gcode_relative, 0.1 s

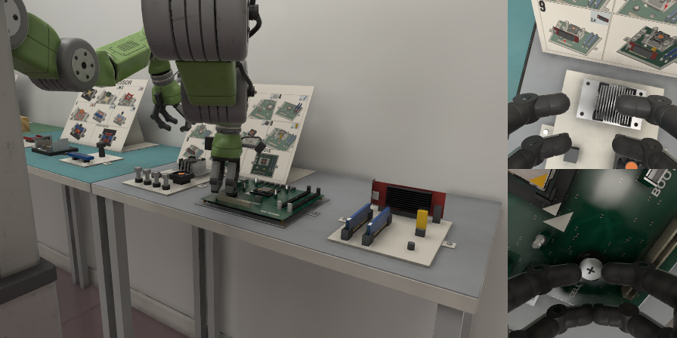R 459 82 900, -3 6 -100, -87 -50 0, 14, tips 18 -15 130, 18 15 130, -18 6 129, -18 -6 129. L 566 336 1021, 42 8 -90, 18 -98 0, 33, tips 18 24 131, 18 -25 131, -18 -24 131, -18 24 131. Base. Camera -232 -488 1192, 79 56 -25, 58 -82 1

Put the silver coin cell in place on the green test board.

T1 G91 G1 X0.2 Y-0.2 Z-0.5 A0.0 B0.0 C0.0 S0.0
T1 M100 (thumb) 0.0 -1.7 0.8
T1 M100 (index) 0.0 3.0 1.6
T1 M100 (middle) 0.0 2.1 1.4
T1 M100 (ring) 0.0 -2.1 1.4
T2 G91 G1 X0.0 Y0.0 Z0.0 A0.0 B0.0 C0.0 S33.3
